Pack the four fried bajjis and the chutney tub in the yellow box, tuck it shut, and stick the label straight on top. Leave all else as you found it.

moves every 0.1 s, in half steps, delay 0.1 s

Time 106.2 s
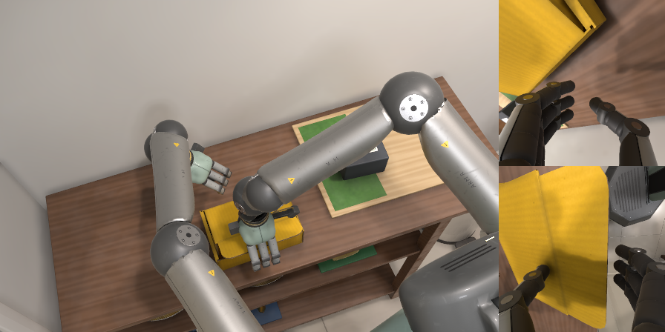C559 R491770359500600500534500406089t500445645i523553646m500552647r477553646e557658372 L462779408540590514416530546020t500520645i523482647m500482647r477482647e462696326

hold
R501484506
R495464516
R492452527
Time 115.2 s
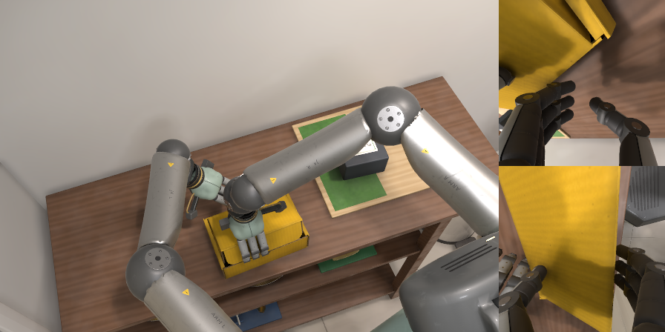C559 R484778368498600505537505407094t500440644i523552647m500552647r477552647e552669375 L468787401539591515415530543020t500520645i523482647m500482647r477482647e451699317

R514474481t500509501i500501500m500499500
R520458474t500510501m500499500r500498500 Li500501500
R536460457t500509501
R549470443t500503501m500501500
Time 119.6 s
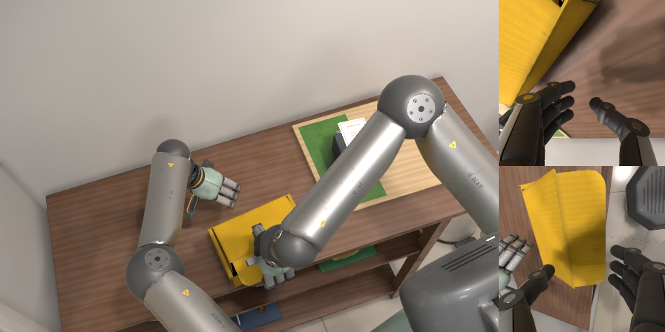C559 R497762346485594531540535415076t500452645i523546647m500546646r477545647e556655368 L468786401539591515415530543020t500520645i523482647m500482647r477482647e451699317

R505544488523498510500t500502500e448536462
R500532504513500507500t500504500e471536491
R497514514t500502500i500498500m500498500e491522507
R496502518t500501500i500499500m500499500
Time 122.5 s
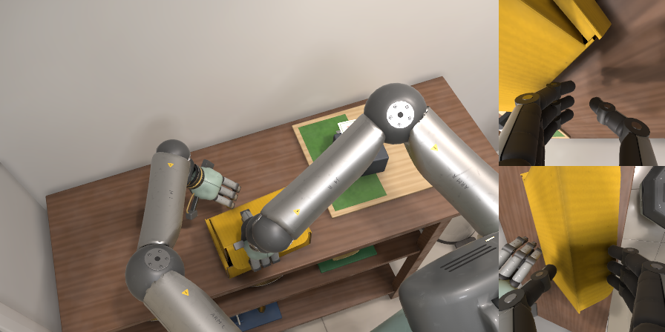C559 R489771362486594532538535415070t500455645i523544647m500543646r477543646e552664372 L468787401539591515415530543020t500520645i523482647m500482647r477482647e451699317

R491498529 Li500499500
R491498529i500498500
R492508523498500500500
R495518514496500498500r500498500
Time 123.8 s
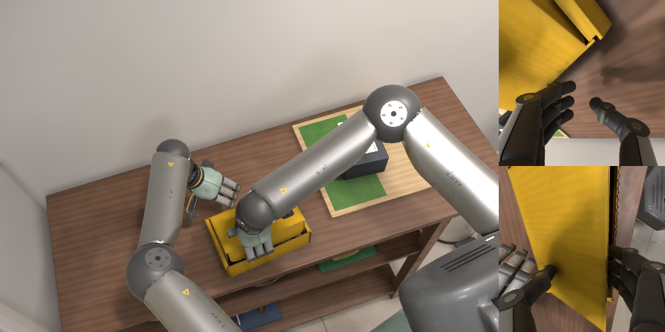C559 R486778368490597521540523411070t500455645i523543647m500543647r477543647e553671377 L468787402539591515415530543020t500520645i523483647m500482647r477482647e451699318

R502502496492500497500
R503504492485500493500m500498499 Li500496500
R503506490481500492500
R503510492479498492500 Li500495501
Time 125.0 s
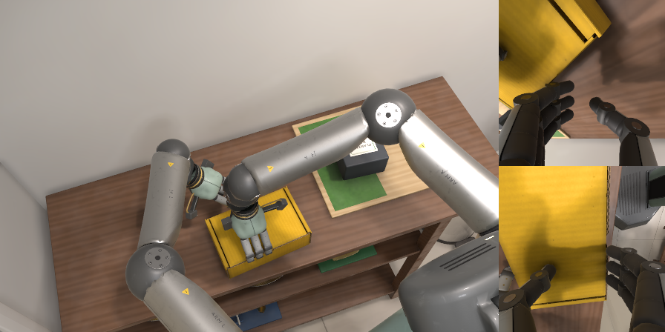C559 R486781367503600494541493409070t500454645i523542647m500542647r477541646e553678380 L468787402540591515415530543020t500520645i523481647m500482647r477482647e451699317

Li500498501
Rt500505500
R505496491498500500500 Li500499500
R511482489500500500500 Li500501500
R518470482504498502500t500501500e512474501
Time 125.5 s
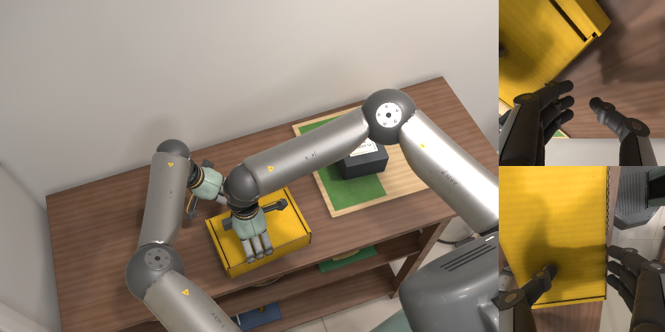C559 R486781366503600494541493409067t500457645i523542647m500542646r477542646e553678380 L468787402540591515415530543020t500520645i523479647m500482647r477482647e451699317

R531474469506498503500t500497500e516474505
R538488458506500503500e517484509 Li500502499
R537502461506500503500e511494507
R528514471
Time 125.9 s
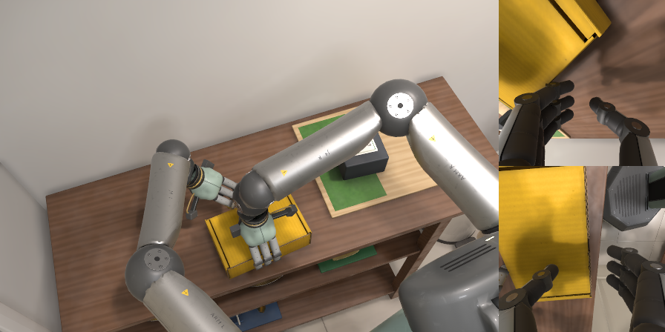C559 R492776360501600498542498409067t500457645i523542647m500543646r477542646e557672381 L468787401539591515415530543020t500520645i523481647m500482647r477482647e451699317

R515522485
R506524495500500500500
R504522498
R504516500
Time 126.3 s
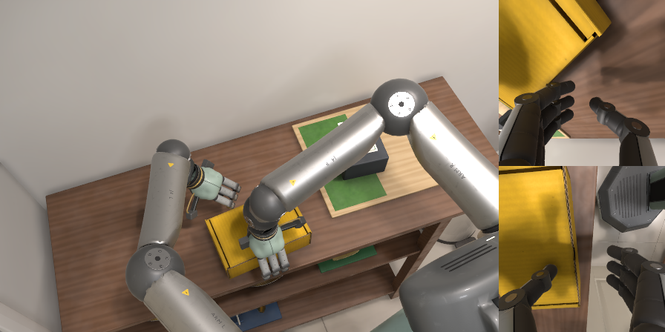C559 R495780356500600499542499409069t500456645i523542647m500543646r477542646e557674382 L468787401539591515415530543020t500520645i523482646m500482647r477482647e451699317

hold
Rt500499500
R502502500500500500500
hold
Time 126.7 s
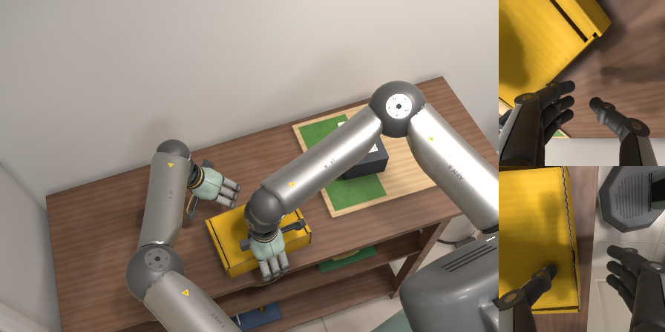C559 R495782356500600500542500409068t500456645i523542647m500543646r477542646e557675382 L468787401539591515415530543020t500520645i523482646m500482647r477482647e451699317

R504494500t500502500i500497500m500497500r500497500 Lt500498500i500502500m500504500r500503500
R506472503498502500500t500506500i500494500m500494500r500493500 L502498498t500495500i500504500m500506500r500505500
R518454520495510507500t500510500i500490500m500490500r500490500 L502496498i500504500r500505500
R543454552489526515500t500512500i500489500m500489500r500489500 L502494498t500495500i500504500m500506499r500505500
R566462582484540522500t500512500i500488500m500488500r500488500e640492582 L502488500498496498500t500495500i500504500m500506499r500505500
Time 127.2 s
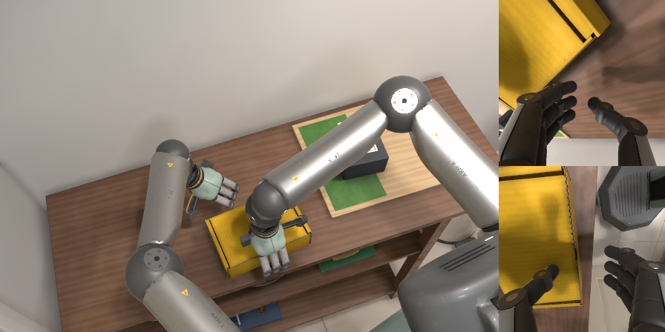C559 R497777358498600499539500408059t500460645i523537647m500538646r477537646e561673385 L467787401540591515415530543013t500517645i523485646m500486647r477486647e451699317

R581474601480548526500t500512500i500489500m500489500r500489500e670504579 L496472500492484497500t500495500i500504500m500506500r500505500
R586478607479552530500t500503500i500498500m500498500r500499500e691524567 L490456497487472493500t500495500i500505500m500505500r500505500
R588478609477554530500t500501500i500499500m500499500r500500501e701540548 L483442485483460489500t500495500i500505500m500505500r500506500
R590480610475554530500t500502500i500497500m500498500r500498500e699552522 L481440468479450488500t500495500i500505500r500505500
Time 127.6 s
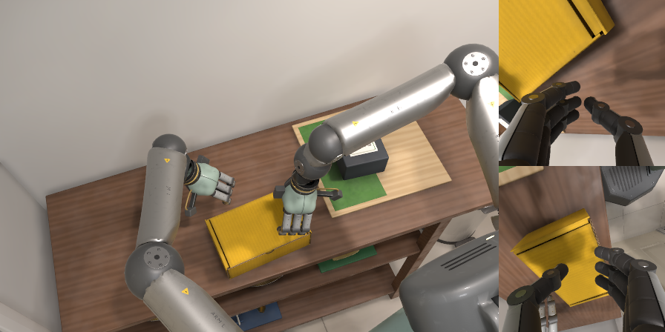C559 R512771378477597489507491401035t500472645i523526647m500526647r477525646e597674401 L466781402540590515412534531001t500511645i523489646m500492647r477491647e451697317

R590486610472552529500i500498500m500499500r500499500e685556497 L491456443477446486500t500495500i500505500
R592490610470550529500t500501500i500499500 L499478418475446486500t500498499i500501500r500502499
R590492612468548527500t500502500i500498500m500498500r500498500 L503492403475446486500t500496498i500501499m500504498r500502499
R590498610466544527500t500503499 L509498399477446486500t500496498i500501499r500502499
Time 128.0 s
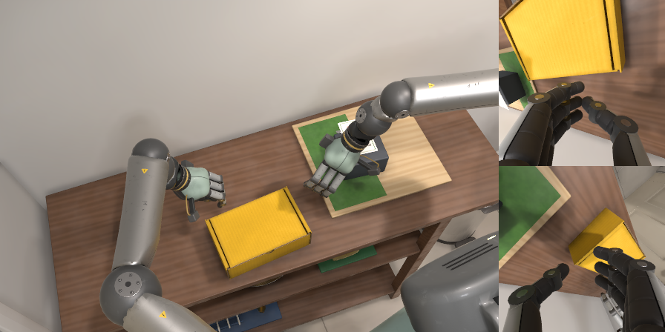C559 R530767402451586484473468409034t500473645i523524647m500525646r477525647e639685401 L464772391543589516411545489000t500508645i523494647m500494647r477496647e441697304

R590502608464540527500t500501500i500499500m500500501r500499500 L511502397477446486500m500504499
R590506608460538526500t500501500m500499500e561536468 L511502397476446484500m500504499e463522399
R592508610458536526500r500499500e538530478 L509502399476446484500
R590512606458534528500e519532486 L510502409479452486500
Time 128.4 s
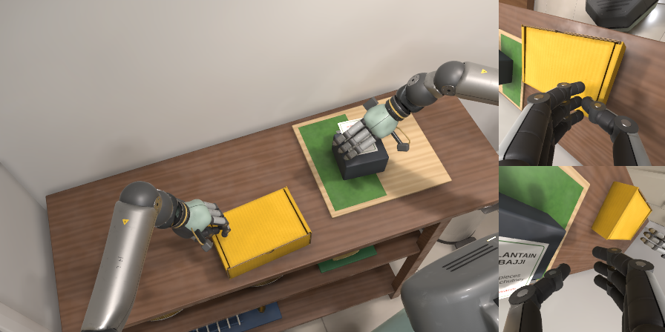C559 R550767426430569481457438434032t500475645i523523647m500524647r477524647e660696393 L466773369544588519429547447000t500508645i523495646m500494647r477497646e429703280

R588514607456532528500 L508502427481464490500
R586518603458530526500 L506500451487474493500
R566530586466526521500 L504500478493488495500
R542544563473520516500
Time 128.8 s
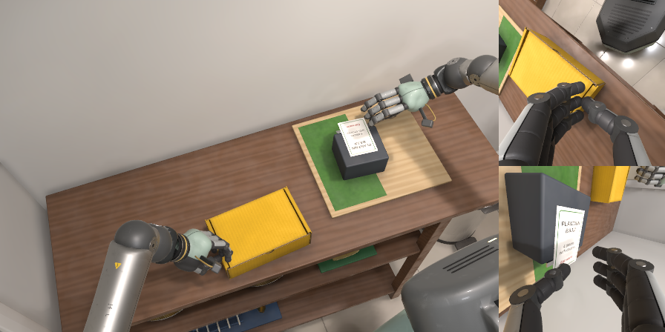C559 R568770450414547482460414468031t500475645i523523647m500524647r477523647e662704392 L467773353545587521452543424000t500508645i523495646m500494648r477497646e426705264

R513546529485512509500
R494538505
R491516495 Lt500497499m500504498
R495502494
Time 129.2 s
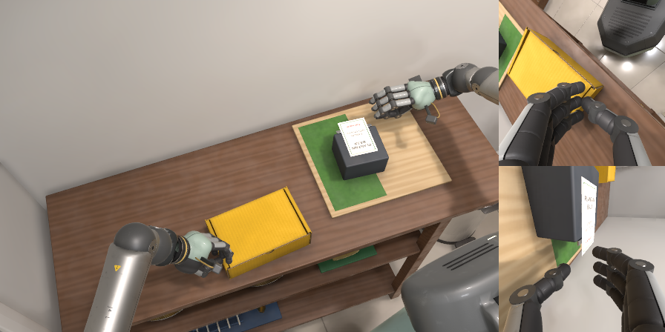C559 R573780459409538484465408484031t500475645i523523647m500523647r477523647e657714394 L467773353546586521453543423000t500508645i523495646m500494648r477497646e426706264

L500498496
Lm500503499
hold
hold
R498496496 L498500498
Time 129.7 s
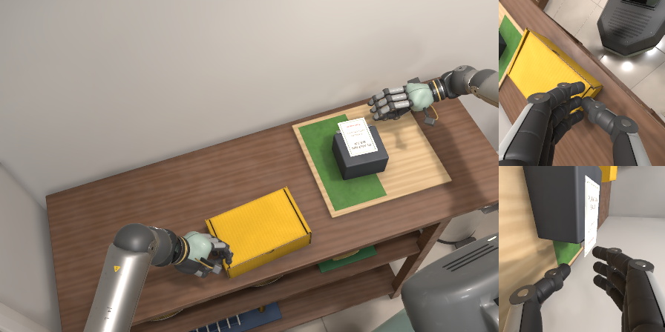C559 R573780458409538485465408484031t500475645i523523647m500523647r477523647e657714394 L467773353546586521453543423000t500508645i523495646m500493647r477497646e426706264

R496494496
L498500498
hold
hold
R481504488500502502500t500501500i500499500m500499500r500499500
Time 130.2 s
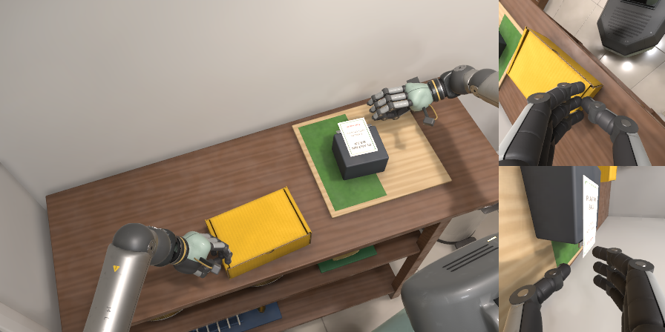C559 R572780458409538485465408484031t500475645i523523647m500523647r477523647e657714394 L467773353546586521453543423000t500508645i523495646m500493647r477497646e426706264

R464510479t500505500i500495500m500495500r500495500
R458508478 L500498498
R461500485t500505500i500495500m500495500r500495500
R475498490t500505500i500495500m500495500r500495500
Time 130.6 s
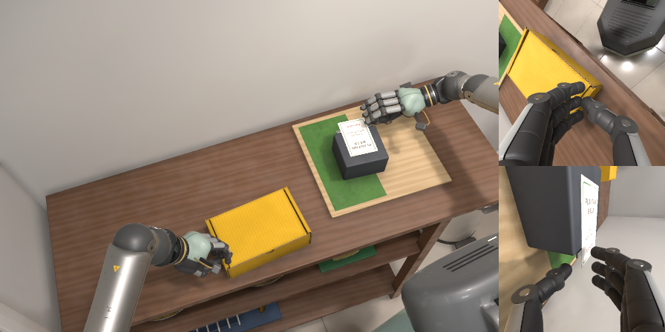C559 R566781455408537485465408484024t500478645i523520647m500520647r477520647e657715394 L467773353546586521453543423000t500508645i523495646m500493647r477497646e426706264

R491498495t500505500i500495500m500495500r500495500
Rt500505500i500495500m500495500r500495500
Rt500505500i500495500m500495500r500495500
Rt500505500i500495500m500495500r500495500
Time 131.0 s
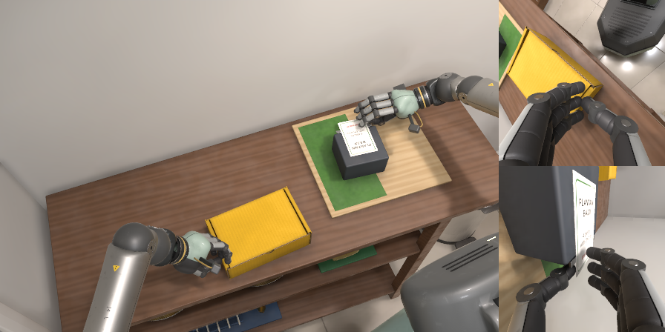C559 R563782454408537486465408484014t500483645i523514647m500515647r477514647e656715394 L467773353546586521453543423000t500508645i523495646m500493647r477497646e426706264

R500498498t500505500i500495500m500495500r500495500 Lt500498498
Rt500505500i500495500m500495500r500495500
Rt500505500i500495500m500495500r500495500
Rt500505500i500495500m500495500r500495500
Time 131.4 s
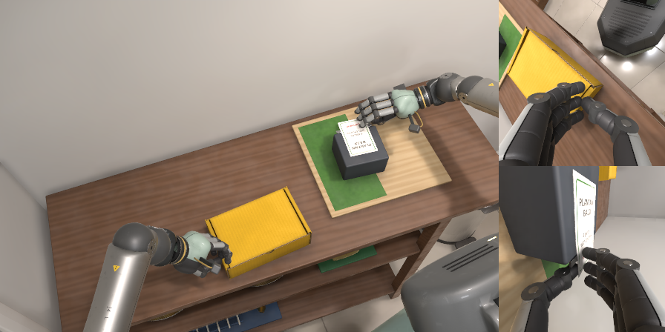C559 R563782454408537486465408484003t500489645i523509647m500509647r477509647e656715394 L467773353546586521453543423000t500508644i523495646m500493647r477497646e426706264

Rt500503500i500498500m500499500r500499500
Rt500503498i500497498m500498498r500499499 Lt500497499
R500500498t500506496i500495497m500496497r500498498
Rt500505497
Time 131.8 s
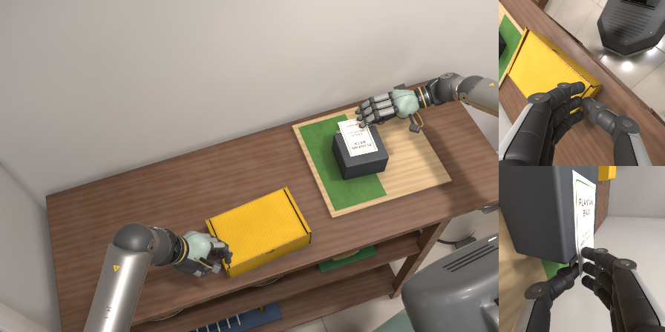C559 R563781454408537486465407484000t500491645i523508648m500508647r477505647e656715394 L467773353546586521453543423000t500508644i523495646m500494647r477497646e426706264

Rt500506497i500494498m500495498r500498499
Rt500505498
hold
R501490494502500500500
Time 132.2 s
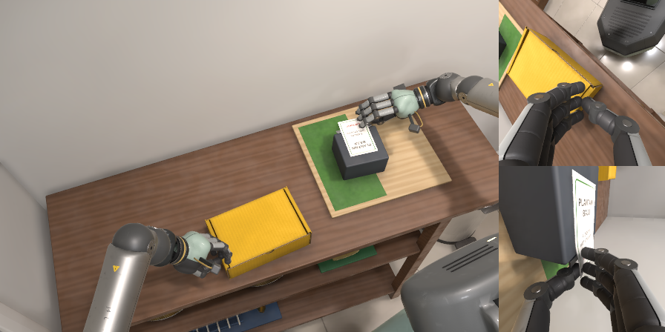C559 R563781454408537485466407484000t500492644i523508647m500508646r477503645e656715394 L467773353546586521453543423000t500508644i523495646m500494647r477497646e426706264

R503472488504500504500
R504456482505498506500
R504448478505498506500t500503499i500498499
R504444478505498506500m500494499
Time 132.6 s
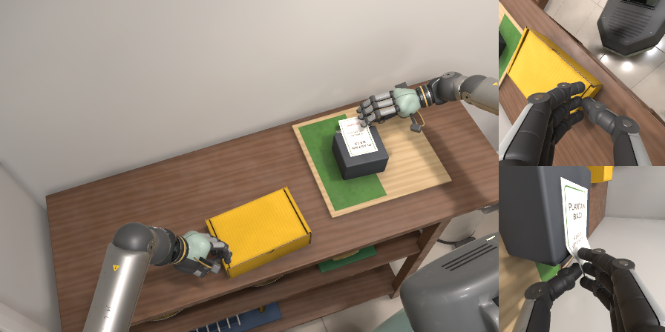C559 R563777453407535486467407482000t500493644i523503646m500508647r477503645e659714392 L467773353546586521453543423000t500508644i523495646m500494647r477497646e426706264

R504446478505498508500m500494498
R494450474505496508500
R477460466503494506500i500499500
R451468450503494506500e502490500
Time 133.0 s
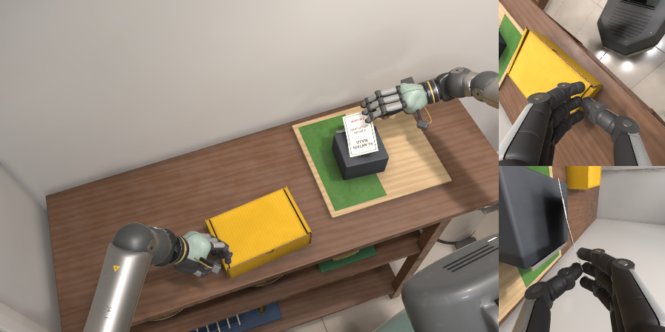C559 R563766448406531486472406479000t500493644i523503645m500507647r477503645e665710388 L467773353546586521453543423000t500508644i523495646m500494647r477497646e426706264

R430476434501492508500
R413480421501490510500
R404484414501488510500
R397482409501488510500
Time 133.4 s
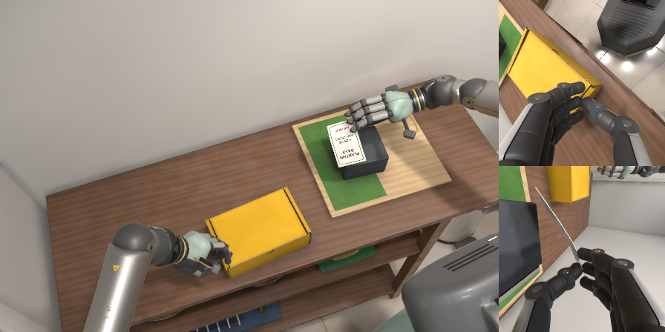C559 R549761435406526480479405477000t500493644i523503646m500507647r477503645e665710389 L467773353546586521453543423000t500508644i523495646m500494647r477497646e426705264

R400486411501488508500
R397492409501488510500e449518531
R397498409501488510500e439518534
R400502411501488510500
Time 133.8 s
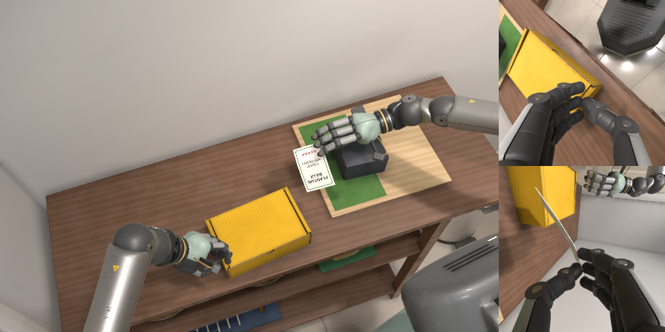C559 R527758416406520472488404475000t500493644i523503646m500507647r477503645e657713394 L467773353546586521453543423000t500508644i523495646m500494647r477497646e426705264

R402506410501490510500i500498499m500495498
R406510414499490508500
R417510425501490506500
R434506440501492506500e437522516
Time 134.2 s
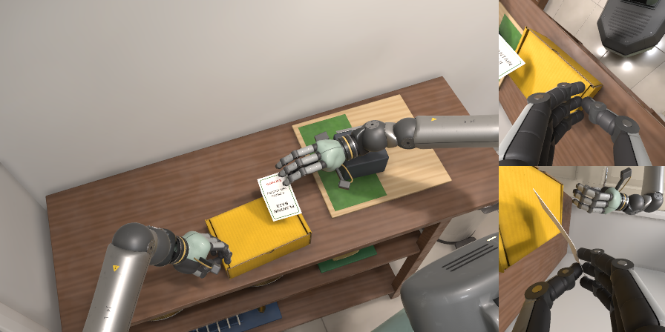C559 R505759396408513464496403474000t500493644i523502645m500507647r477503645e643720400 L467773353546586521453543423000t500508644i523495646m500494647r477497646e426705264

R454504458501496506500e453514510
R474502474500498504500
hold
R502500496 Lt500496499m500504498
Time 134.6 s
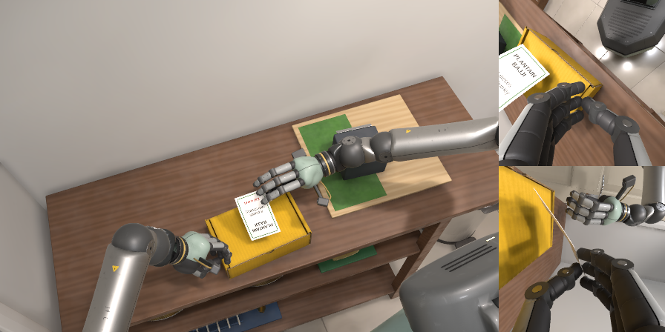C559 R494760387409510460501404474000t500493644i523502645m500507647r477503645e632723402 L466773353546586521453543423000t500508644i523495646m500494647r477497646e426705264

hold
hold
Lt500497499
Lm500504499
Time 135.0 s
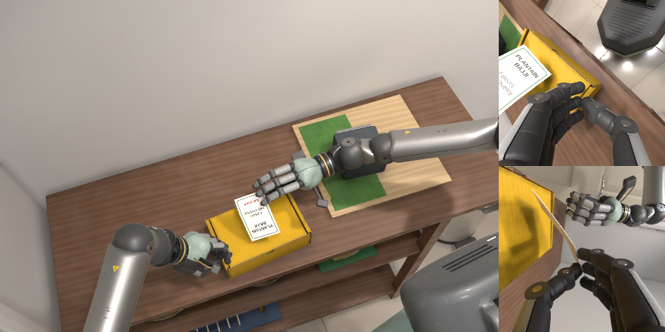C559 R494760386409510460501404474000t500493644i523502645m500507647r477503645e632724402 L467773353546586521453543423000t500507645i523495646m500493647r477497646e426705264

R502498500
Lt500498499
R502498500
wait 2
R503504486504494504500
R504508474509490505500
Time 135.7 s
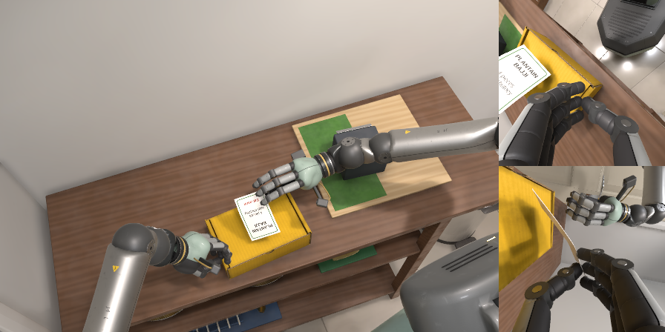C559 R494760386409510460502404473000t500493644i523502645m500507647r477503645e632724402 L467773353546586521453543423000t500508645i523495646m500494648r477497646e426705264

R504514474511488507500
R504518482513490507500 Lm500503498
R505522493513496507500
R504524502510500505500t500502499i500498498
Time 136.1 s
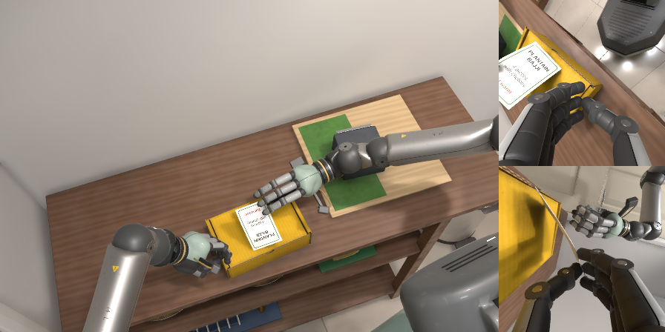C559 R495764382412509454509406466000t500493644i523502645m500507647r477503645e630725402 L467773353546586521453543423000t500508645i523495646m500493647r477497646e426705264

R505524506508500503500 Lm500503499
R505524506509500505500
R505524506510500505500
R504522504510500503500
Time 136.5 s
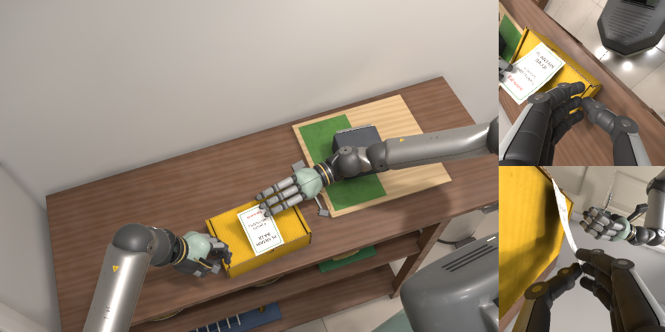C559 R495770383412509454512409459000t500492644i523502644m500507647r477503645e629727402 L467773353546586521453543423000t500508645i523495646m500493647r477497646e426705264

R504512504
hold
Lm500504499
hold
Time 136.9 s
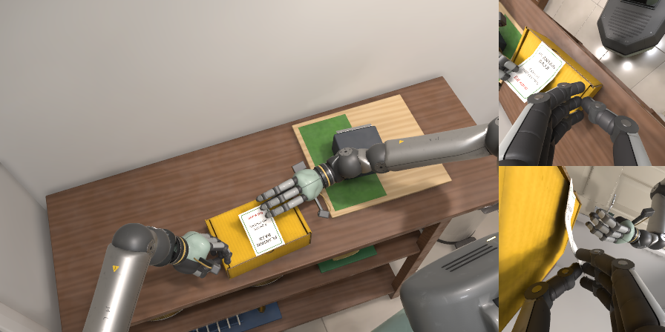C559 R496772384411510455513411456000t500492644i523502644m500507647r477503645e629728401 L467773353546586521453543423000t500508645i523495646m500493647r477497646e426705264

hold
R496498504
R493498509
R491498511
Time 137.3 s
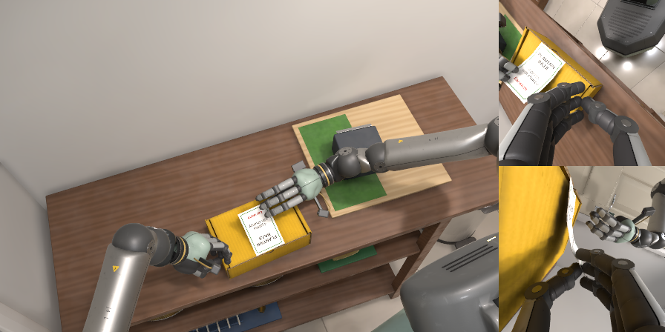C559 R495772385411510455513411456000t500492644i523501644m500507647r477503645e629728402 L467773353546586521453543423000t500508645i523495646m500493648r477497646e426705264

R491498511
R495498507
R500498502t500503499i500500501
hold
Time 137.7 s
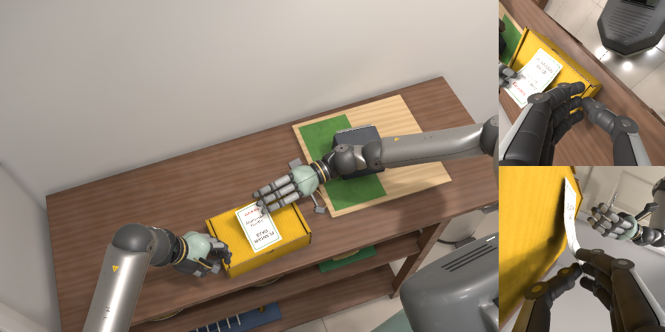C559 R493772387412510454513411456000t500492644i523502644m500507647r477503645e627728402 L467773353546586521453543423000t500508645i523495646m500493648r477497646e426705264

hold
R504498500500504500500i500498499 L520496504
R504498500500506500500 L543494512
L566490520500500502500
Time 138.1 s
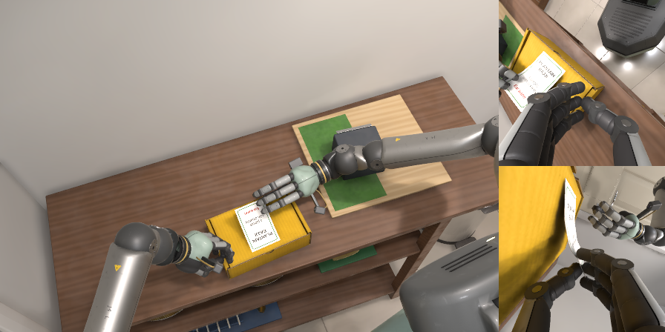C559 R493772387411510456512411456000t500492644i523502645m500507647r477503645e627728402 L469773354546586521453543423000t500508645i523495646m500493648r477497646e426706264

R504498498500502502500 L581488525
L583490525
L576496523
L562508521
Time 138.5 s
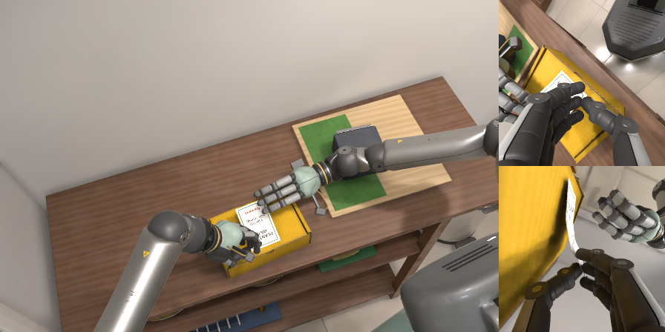C559 R494772387410509457512411456000t500492644i523502645m500507647r477503645e628729401 L486771359545587521453543423000t500508645i523495646m500493648r477497646e428707273

L548522520e511510535
L535528515
L525528510
L512526505
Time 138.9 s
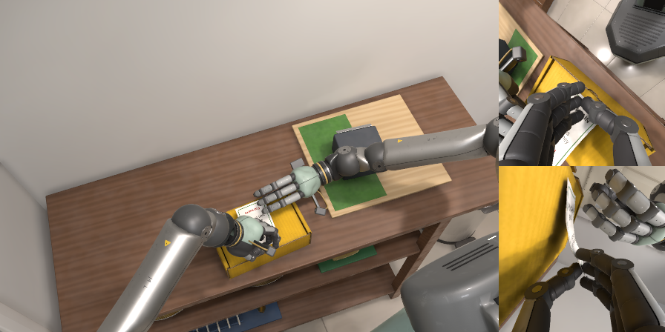C559 R494772387410509457512411456000t500492644i523502645m500507647r477503645e628729401 L495776363545587521453543423000t500508645i523495646m500493648r477497646e430709281

L502524502
R501498494 L500522498
R505498490m500494497 L500516498
L500512496
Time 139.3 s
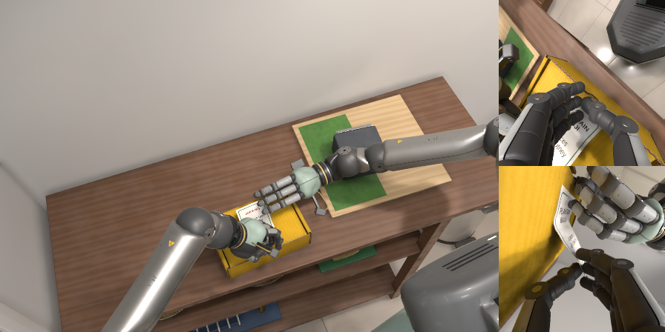C559 R494772386410509457512411456000t500492644i523502645m500507647r477503645e628729401 L496781364545587521453543423000t500508645i523495646m500493648r477497646e431712283

hold
hold
Rt500502499m500496498
R500500498t500501500i500499500m500499500
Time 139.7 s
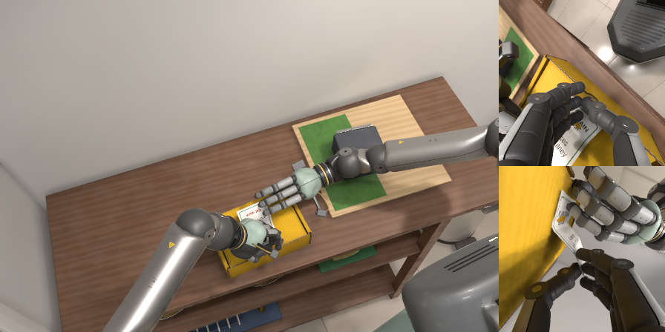C559 R494772386410509457512411456000t500492644i523502645m500507647r477503645e629729401 L496781364545587522453544424000t500508645i523495646m500493648r477497645e431712282

Rt500499500i500501500m500501500
Rr500501500
Rt500499500i500501500m500501500r500502500
Rt500498500i500502500m500501500
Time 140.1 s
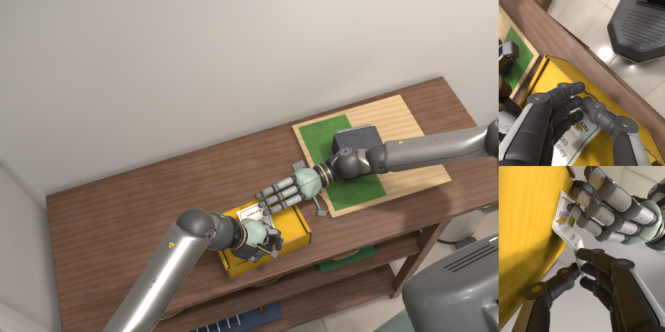C559 R494772386410509457512411456000t500491644i523503645m500508647r477503645e629729401 L496781364545587522453544424000t500508645i523495646m500493648r477497645e431712282

Rt500496500i500503500m500503500r500504500
Rt500492500i500509501m500506500r500508501
Rt500491500i500509501r500509501
Rt500491500i500508501
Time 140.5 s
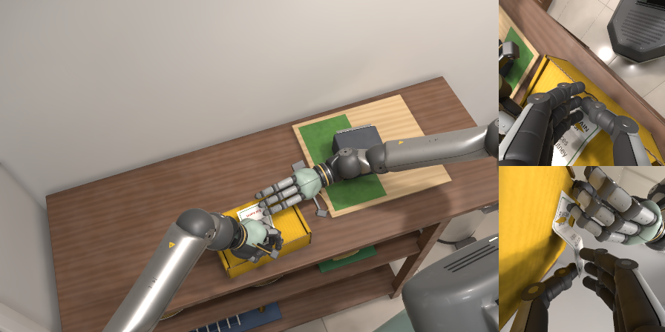C559 R494772386410509457512411456007t500487644i523508645m500512647r477509645e629729401 L496781364545587522453544424000t500508645i523495646m500493648r477497645e431712282

Rt500493500i500505501r500504501
Rr500502501
R500498502r500502501
R493498513
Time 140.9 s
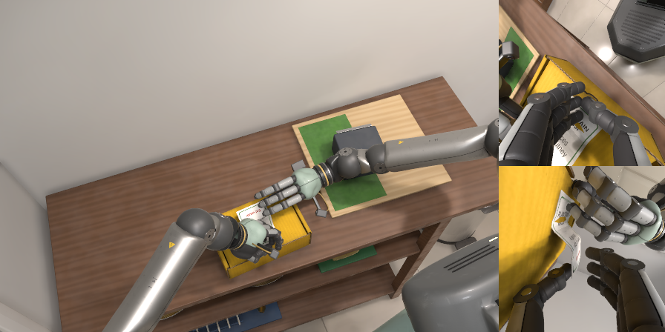C559 R494772386410509457512411456017t500479644i523514646m500515647r477514646e629729401 L496781364545587522453544424000t500508645i523495646m500493648r477497645e431712282

R486496527t500500501
R485494533t500501501
R487490537t500503501
R501476536500502498500t500504500
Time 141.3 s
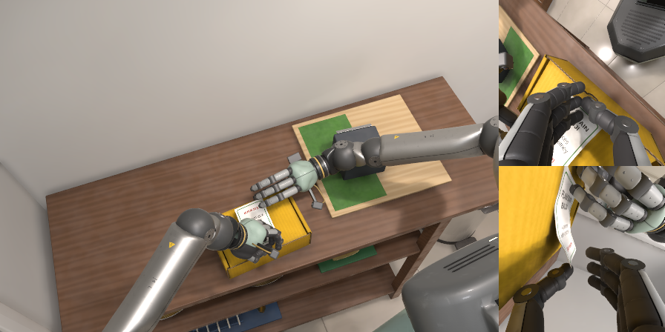C559 R492771392410509457512411456018t500479645i523514646m500515647r477515647e626729402 L496781364545587522453544424000t500508645i523495646m500493648r477497645e431712282

R519458536497504494500e521466508 L500506496
R544452538492516481500 L500496498
R557460535487524471500 L498486502
R557470529487524471500 L490482521
